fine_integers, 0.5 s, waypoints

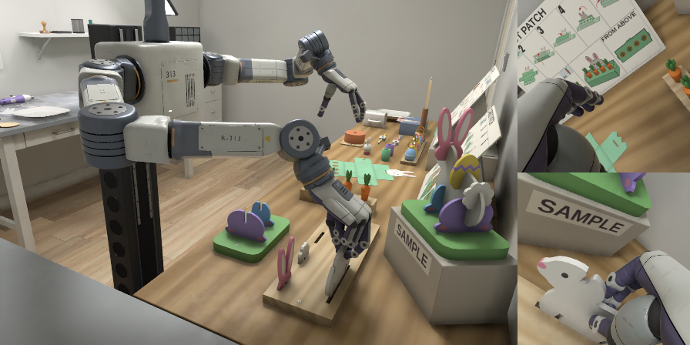R 712 -257 89, 1 -1 -100, 100 0 1, 1, tips 15 38 124, 23 54 125, 6 53 125, -10 41 57, -21 40 52. L 536 230 229, 0 0 -100, -100 0 0, 96, tips 15 12 123, 21 -106 124, 4 -106 125, -13 -107 122, -28 -104 102. Camera 855 -882 471, -44 83 -36, 88 47 3
71225,-25721,8865,22097,22178,2,51,1491,3801,12370,2350,5361,12530,611,5343,12525,-963,4117,5744,-2127,3995,5211,53628,22962,22891,22202,-22202,27,9600,1510,1199,12309,2107,-10567,12423,400,-10621,12529,-1251,-10688,12155,-2812,-10439,10221

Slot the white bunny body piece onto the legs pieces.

66686,-23623,17865,22051,22242,-9,0,1792,5875,11470,2110,4291,12094,529,4285,11996,-1061,4222,5625,-2106,4040,5144,53586,23000,22928,22199,-22203,33,9600,1510,1199,12309,2107,-10567,12423,400,-10621,12529,-1251,-10688,12155,-2812,-10439,10221
